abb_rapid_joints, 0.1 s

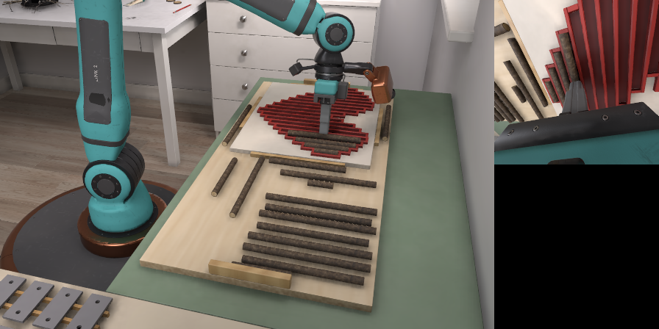R joints 9 1 115 -12 66 17, 608 -127 59, -7 -19 -98, 34 92 -20, 0. Camera 372 -1155 603, 4 85 -52, 100 -6 -2
MoveAbsJ [8.6,1.0,115.5,-12.4,66.1,17.0], vmax, fine, tool0;
g_MoveTo 0.0;

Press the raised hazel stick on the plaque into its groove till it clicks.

MoveAbsJ [8.9,1.5,116.5,-12.6,64.6,17.1], vmax, fine, tool0;
